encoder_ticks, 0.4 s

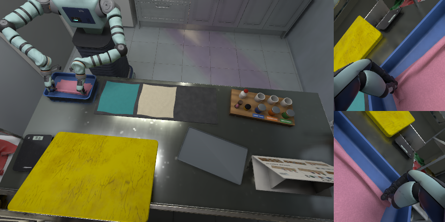R joints 94 48 -98 92 -145 64 -112, 600 -121 25, 0 0 -100, 100 -1 0, 0, tips 10 44 99, 17 35 102, 3 50 104. L joints 66 35 -54 87 61 -91 88, 608 90 26, 0 0 -100, -100 0 0, 0, tips 15 -38 102, 18 -42 105, 4 -35 104. Torso joints 228. Base. Camera 1201 715 1055, -44 -3 -90, -9 100 1
3119,2589,934,3099,403,2771,770,0,10,44,99,17,35,102,3,50,104,2804,2445,1434,3042,2745,1010,3044,0,15,-38,102,18,-42,105,4,-35,104,228,0,0,2048

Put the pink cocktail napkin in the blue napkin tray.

3117,2575,939,3055,428,2753,744,0,16,62,89,15,22,94,4,42,100,2813,2436,1437,3006,2747,1030,3018,0,17,-64,87,15,-18,91,5,-27,98,228,0,0,2048
